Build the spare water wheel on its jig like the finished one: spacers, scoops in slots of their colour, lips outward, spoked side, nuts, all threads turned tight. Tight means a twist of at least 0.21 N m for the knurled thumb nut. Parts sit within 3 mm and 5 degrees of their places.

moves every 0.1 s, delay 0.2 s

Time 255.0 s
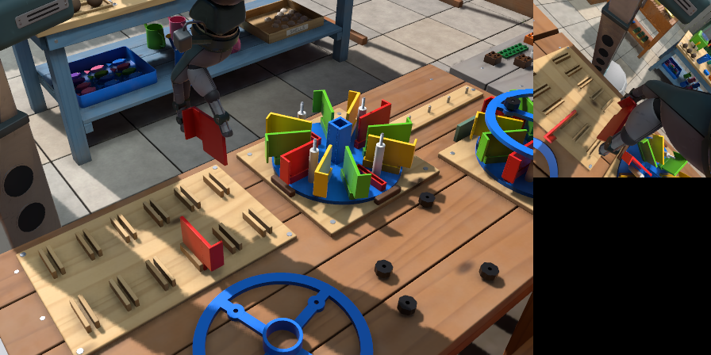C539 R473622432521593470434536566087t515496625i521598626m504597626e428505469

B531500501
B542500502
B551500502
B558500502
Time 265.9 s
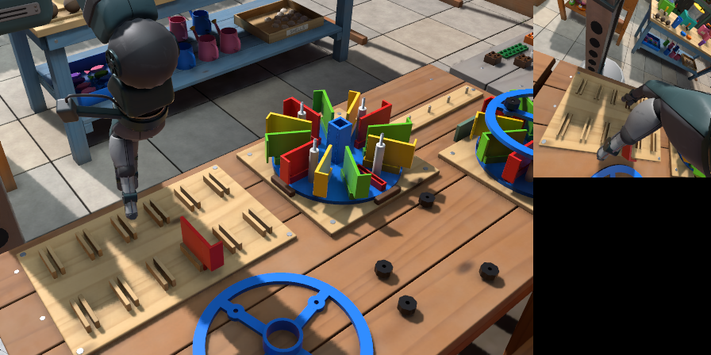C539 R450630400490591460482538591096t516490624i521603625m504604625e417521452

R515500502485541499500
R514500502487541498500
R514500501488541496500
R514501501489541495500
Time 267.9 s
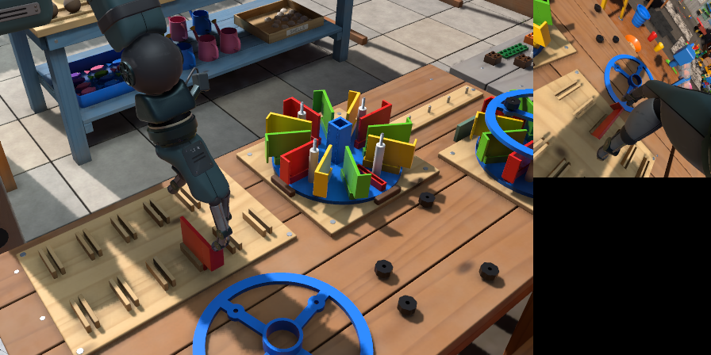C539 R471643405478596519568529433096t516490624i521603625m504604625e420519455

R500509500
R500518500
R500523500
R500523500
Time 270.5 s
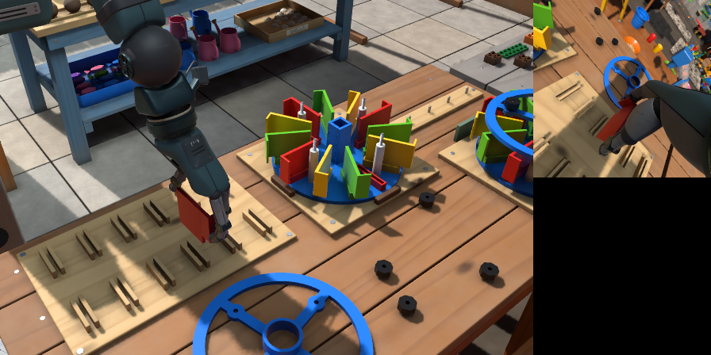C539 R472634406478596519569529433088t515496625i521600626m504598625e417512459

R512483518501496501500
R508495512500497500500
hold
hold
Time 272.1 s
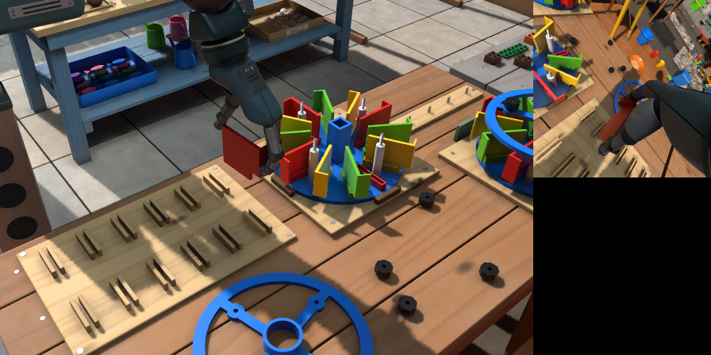C539 R490622421477596518572529437088t515496625i521600626m504598625e431507474

B568497482
B568497484
B567497485
B563498488
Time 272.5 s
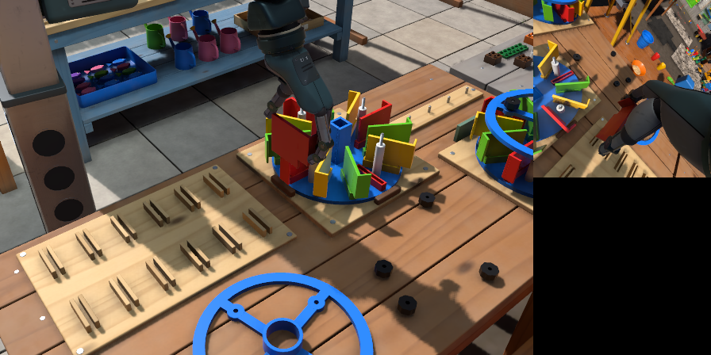C539 R512622430478596519568529432088t515496625i521600626m504598625e459507488

B557498491
B549498491
B541498493
Rt502519502i498487503 B531499496
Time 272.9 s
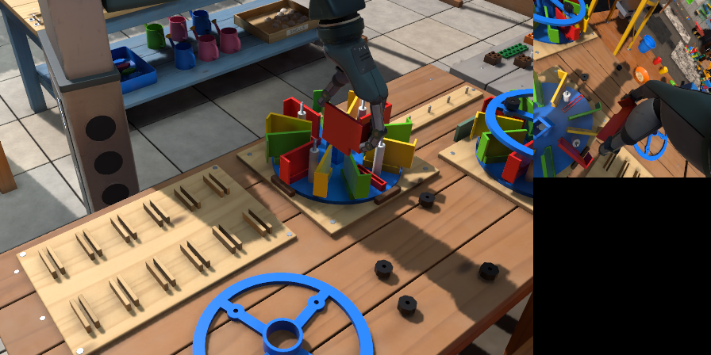C539 R529622437479596520565529430088t515496625i521600626m504598625e475507495

B520499499
B509499500
hold
hold
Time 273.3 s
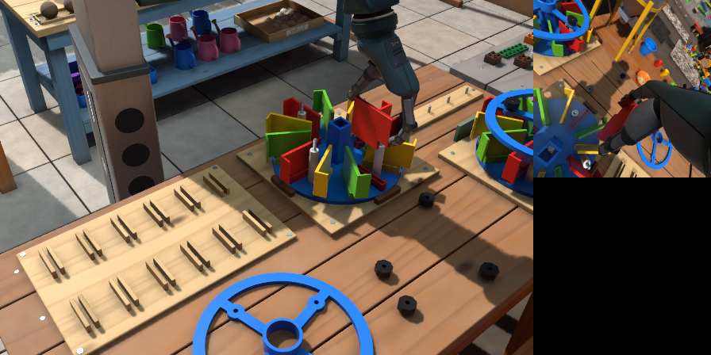C539 R540622441479596520564529429088t516495625i521600626m504597625e487507500

hold
hold
R509502512503499502500 B500500500
R517506524506497504500
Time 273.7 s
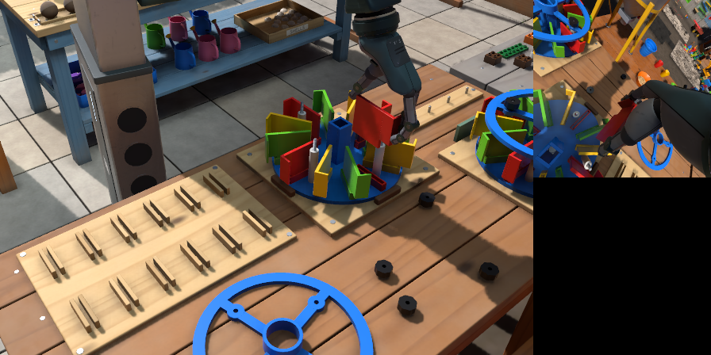C539 R540622441479596520564529429088t516494625i520599626m504597625e487507500

R519519525506497504500
R514531518504498503500
R507540510t500521502i500489502m500498501
R503541503
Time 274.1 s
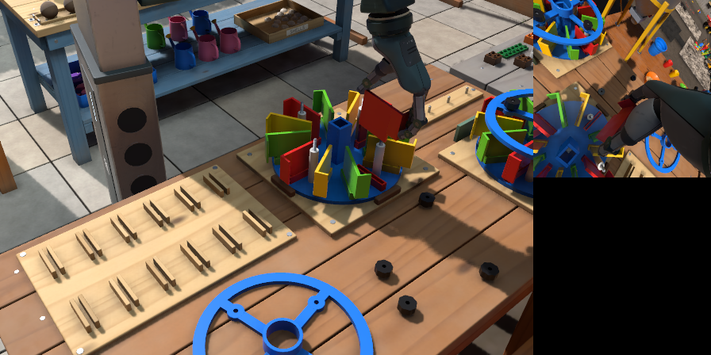C539 R546626448474593526565536433088t516494625i520599626m504597625e492509501

R501534501
R500526500
R499514500
hold
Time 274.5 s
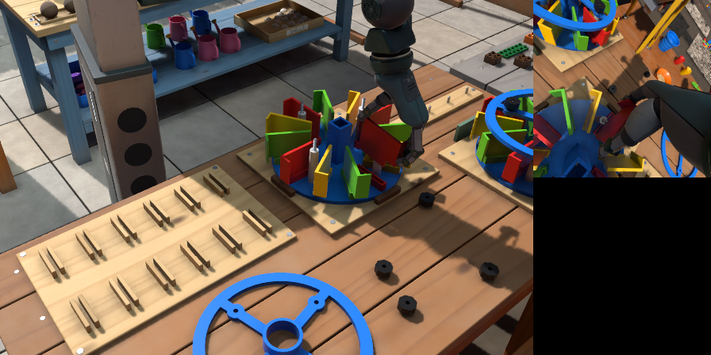C539 R547642451473592527565538434089t515494624i521599626m504596626e498519497

hold
hold
hold
R501501500
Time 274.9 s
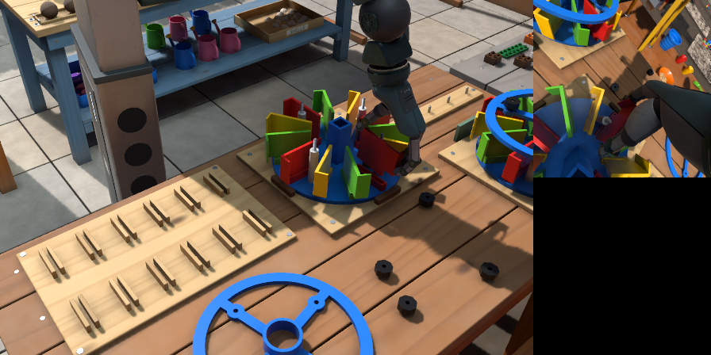C539 R547646451473592527565538434089t515493624i521599626m504596626e499521496

R501503500
R501505499
R501505499
R500505499
hold
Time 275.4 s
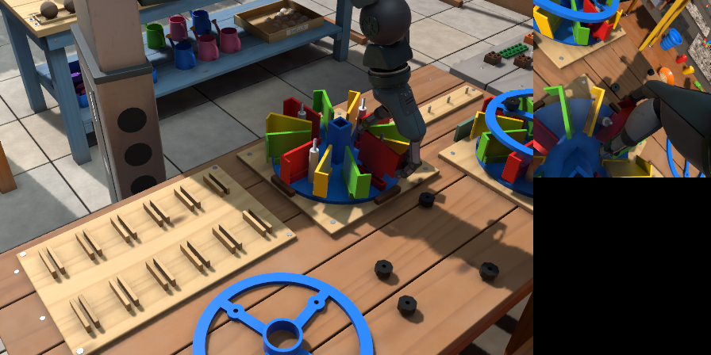C539 R548648451473592527565538434089t515493624i521599626m504596626e499522495

R499502499
R498501499
R497501498
Rt503522503i500490502
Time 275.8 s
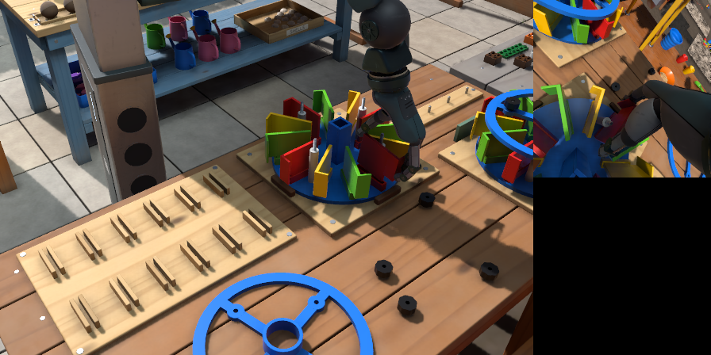C539 R548649450473593527565538434089t515493624i521598626m504596626e499523495

R500502498
R502501499
R502501499
R503501499
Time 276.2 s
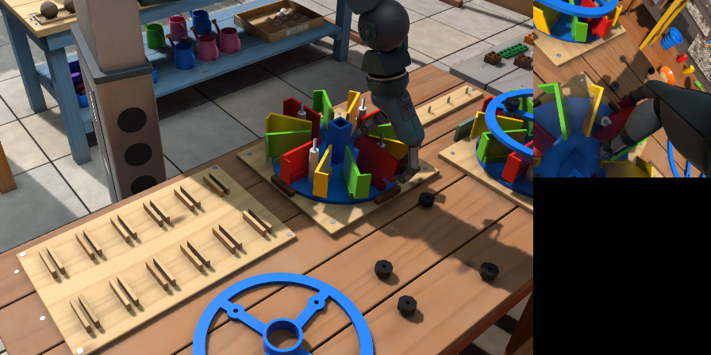C539 R547649449473592527565538434089t516493624i521598627m504596626e499523494

R502501499
R501501499
R500501500
R500501500
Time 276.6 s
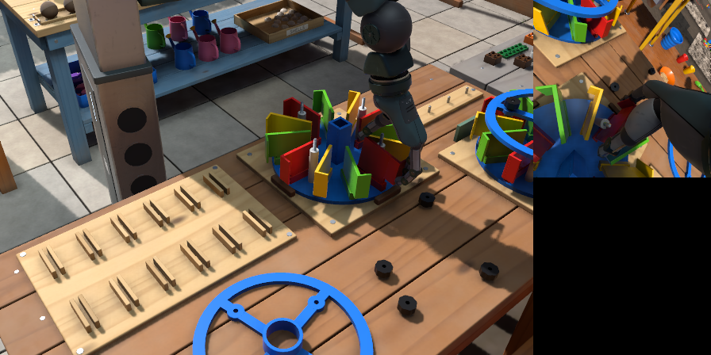C539 R548650449473592527565538434089t516493624i521598627m504596626e500524494

R500503500
R500504501499500499500
R499504502497500497500
R498504503496500496500
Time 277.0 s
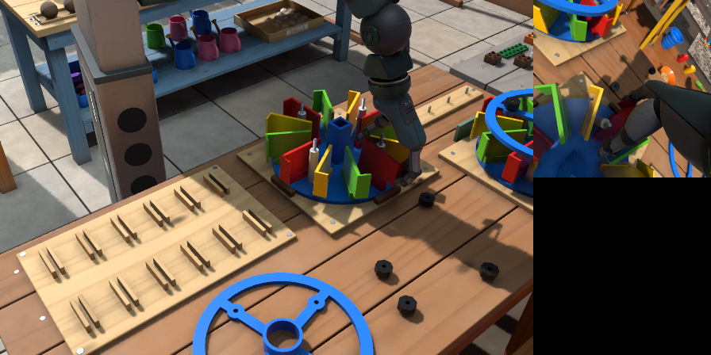C539 R548651449473592527565538434089t516493624i521598627m504596626e500525494

R498504503495500495500
R498504502496500496500
hold
R500500501499500499500
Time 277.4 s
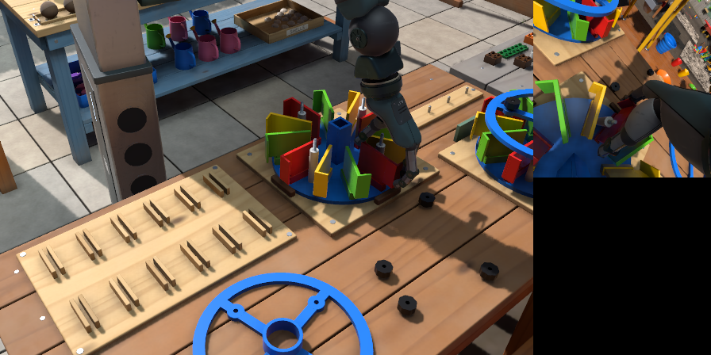C539 R547653450479596521567529432089t516493624i521598627m504596626e499523494

Rt501523503i499491502
hold
R500500500t500512502i500495501m500499500
Rt501500500i500499500m500499500
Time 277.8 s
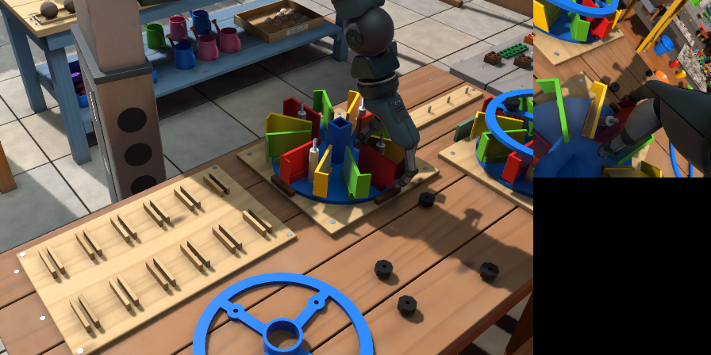C539 R547653450480596520567528432088t515494625i521598627m504596626e499523495

Rt501497500i500501500m500502500
Rt501497500m500503500
hold
hold
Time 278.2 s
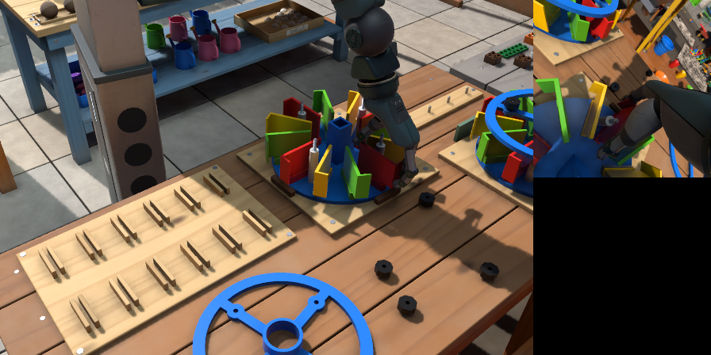C539 R547653450480596520567528432094t516489624i521599626m504598626e499523495

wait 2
R500499500t500501500i500502499
R500497500
R500488500i501502499
R500474500
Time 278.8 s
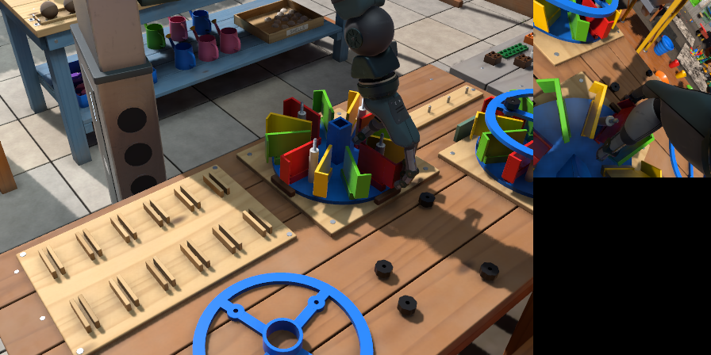C539 R547653450480596520567528432095t516489624i521599626m504599626e499523495

R499463496
R497457487499502499500i500503499
R494464474499505499500t499508501i500498499m500497499
R489480459498507498500i500498498
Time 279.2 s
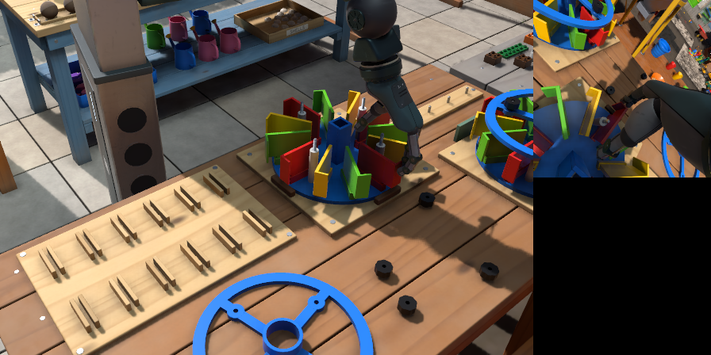C539 R547641449480596519567528431093t516490624i521597627m504599626e495514498

R485494450496508497500t499508500i500499498m500497499
R483500448496509497500t499503501i500508498m500501500
R480500448496509497500t500510501i500502500m500496500
R478500449495509497500t500503500i500499500m500499500
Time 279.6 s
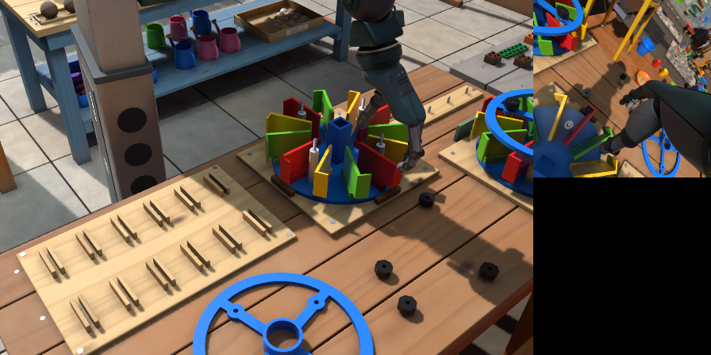C539 R543633434485597518561523425081t515498624i521593627m504596625e491515494

R475500450495508497500t500509500i500490500m500496500
R473500451495508497500t500513500i500489500m500496500
R471500452495508497500t500495499i500501499m500501500
R470500453495508498500m500502500
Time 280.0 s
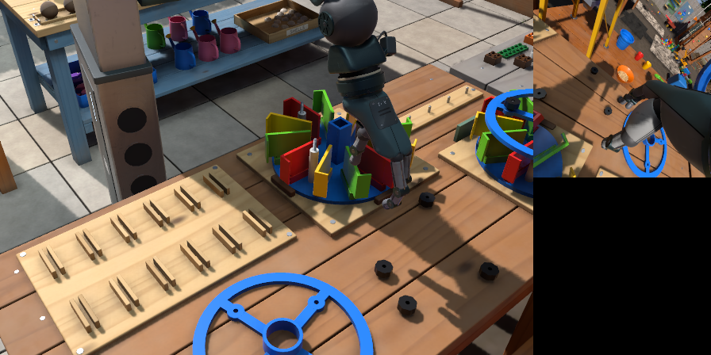C539 R534633410492599513551516415072t515506625i521591626m504593625e484523484

R468500454495508498500
R466500455495508498500t500495500
R465501457495508498500
R464505459496508498500
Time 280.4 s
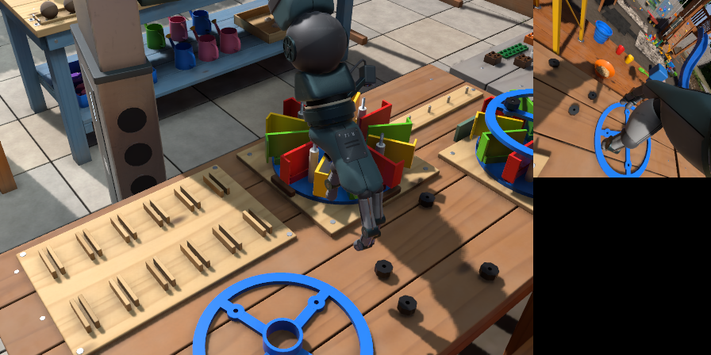C539 R521633389496600507540508409079t515500624i521594625m504594625e478530476

R466513464496507499500
R471524471496505499500
R480533480497504499500
R489539490
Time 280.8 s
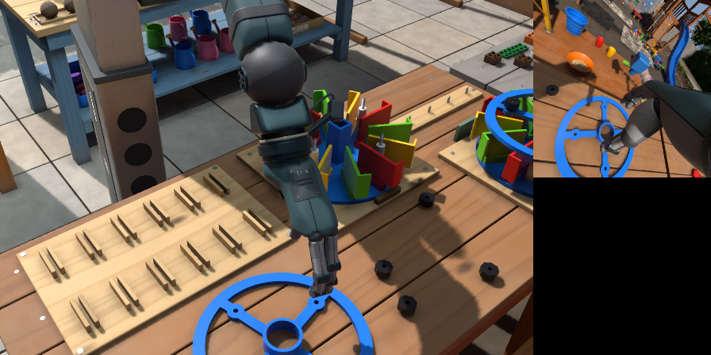C539 R509636374499600503531503405080t515499625i521594625m504594625e473538471

R495539496
R498532499499500500500
R499522500
R500510500
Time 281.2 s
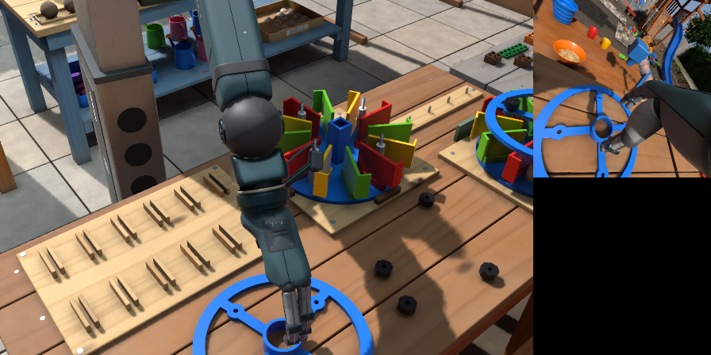C539 R503651368500600501527501404080t515499625i521594625m504594625e471552467

hold
hold
hold
hold
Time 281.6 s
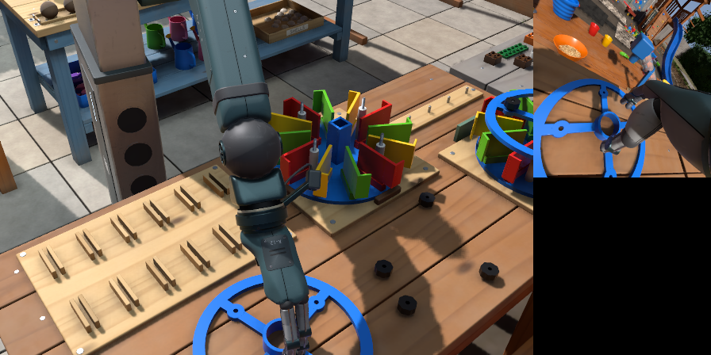C539 R503657368500600500527500404080t515499625i521594625m504594625e471557467

R500509501
R500519501
R500521500
R500517500
R500510501
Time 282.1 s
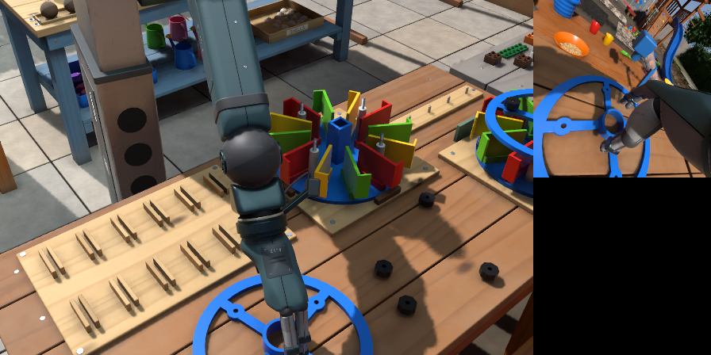C539 R503663368500600500527500404080t515499625i521594625m504594625e471562466

hold
hold
Rt500504500i500495500m500495500
hold
Ri500495500m500495500
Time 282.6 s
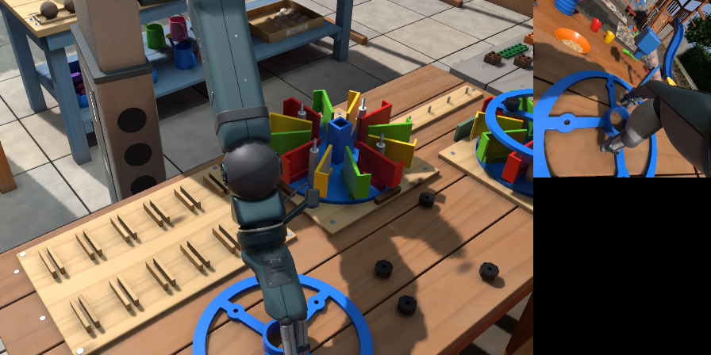C539 R503666369500600500528500404080t515499625i521594625m504594625e471565466

Rt500504500i500495500m500495500
Ri500495500m500495500
Rt500504500i500495500m500495500
Rt500504500i500495500m500495500
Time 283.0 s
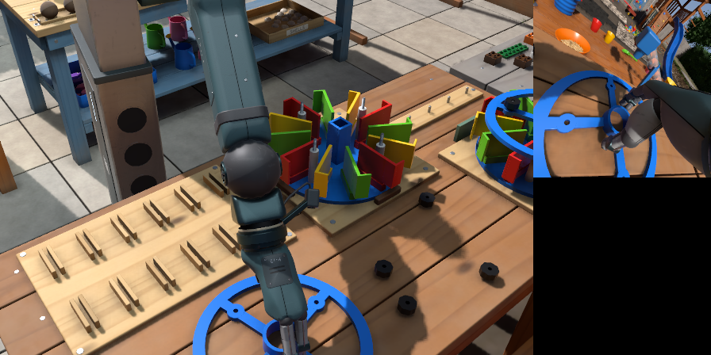C539 R503666369500600500528500404070t515503625i521588625m504589625e471565466

Ri500495500m500495500
Rt500504500i500495500m500495500
Rt500504500i500495500m500495500
Rt500504500i500495500m500495500
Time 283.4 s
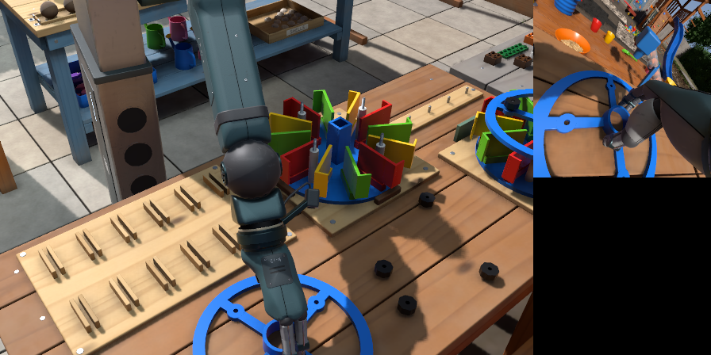C539 R503666369500600500528500404059t515508625i521582625m504583625e471565466

Rt500504500i500495500m500495500
Rt500499500i500499500m500499500
Rt500510499i500495499m500497499
Rt501520497i500489498m500495498
